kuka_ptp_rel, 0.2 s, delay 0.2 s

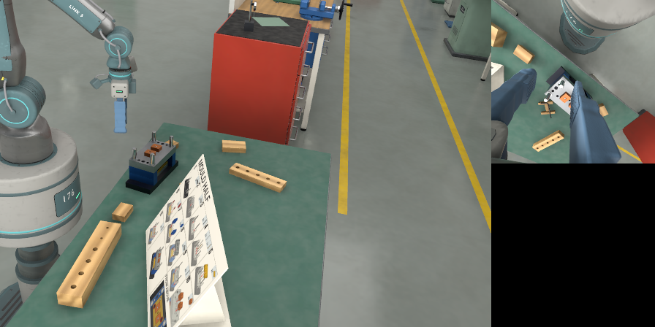R joints -20 -9 138 0 51 -3, 303 100 220, -1 0 -100, -40 92 0, 60. Torso joints 195. Base. Camera 906 -1093 924, -14 83 -53, 97 23 11

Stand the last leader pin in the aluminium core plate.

END
